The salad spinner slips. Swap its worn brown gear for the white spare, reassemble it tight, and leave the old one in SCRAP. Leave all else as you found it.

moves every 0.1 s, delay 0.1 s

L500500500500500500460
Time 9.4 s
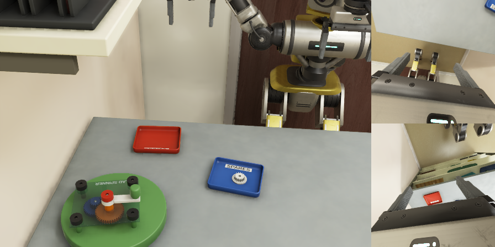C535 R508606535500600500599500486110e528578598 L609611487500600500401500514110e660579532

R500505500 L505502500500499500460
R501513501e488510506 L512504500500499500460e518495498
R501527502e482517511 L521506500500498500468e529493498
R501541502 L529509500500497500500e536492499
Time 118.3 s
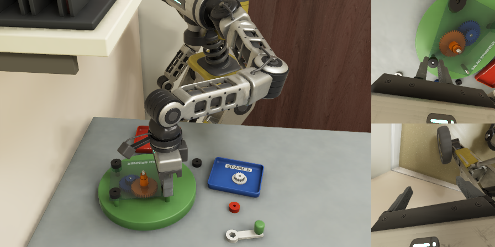C535 R481769635500600500546500411110e520656654 L493655408500600500478500598024e551606452

L500499500500500500509
hold
hold
L500501500500513499500
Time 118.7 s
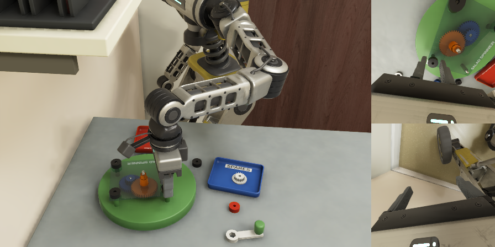C535 R481769635500600500546500411110e520656654 L493654408500600500478500598033e551606452

L500501500500536499500
L500500500500552500500
L500500500500557500500
L500500500500558500500
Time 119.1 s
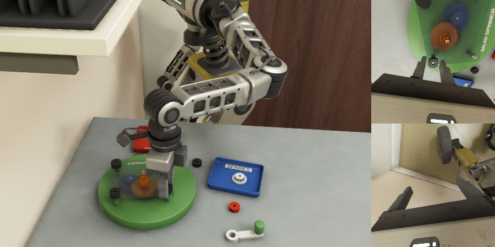C535 R481769635500600500546500411110e520656654 L493655408500600500554500584033e551606452

L500500501500558500500
L500500500500558500500
L501500500500557500500
L500500500500557500500
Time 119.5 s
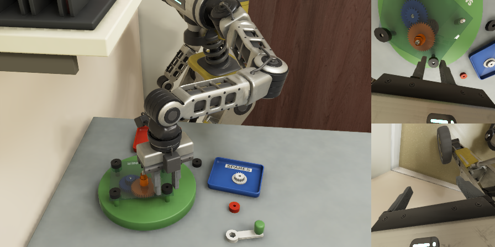C535 R481769635500600500546500411110e520656654 L493655409500600500599500513033e551606452

L500500500500558500500e500496499
L500500500500558500500
L500499500500557500500
L500500500500557500500
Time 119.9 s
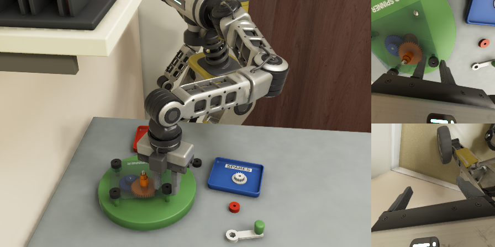C535 R481769635500600500546500411110e520656654 L494655409500600500580500441033e551605452

L499500500500558500500
L500500500500558500500
L500500500500558500500
L500500500500557500500
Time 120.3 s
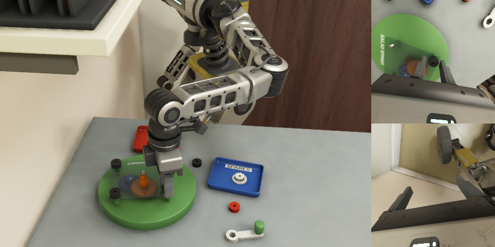C535 R481769635500600500546500411110e520656654 L493654409500600500495500400033e551605452

L500500500500557500500
L500500500500558500500
L500500500500558500500
L500500500500557500500
